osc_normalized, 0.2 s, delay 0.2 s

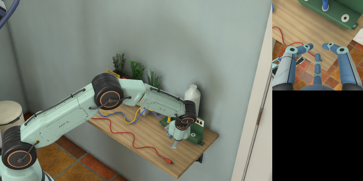R 614 -68 80, 7 34 -94, 32 -90 -30, 30, tips 0 -23 146, 20 12 147, -20 12 147. Base. Camera -115 -1028 1290, 38 69 -62, 87 -49 0

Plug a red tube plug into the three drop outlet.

[-0.072, -0.055, -0.024, -0.187, -0.026, 0.226, 0.58, 0.000, 0.000, 0.000, 0.000, 0.000, 0.000, 0.000, 0.000, 0.000, 0.000, 0.000, 0.000]
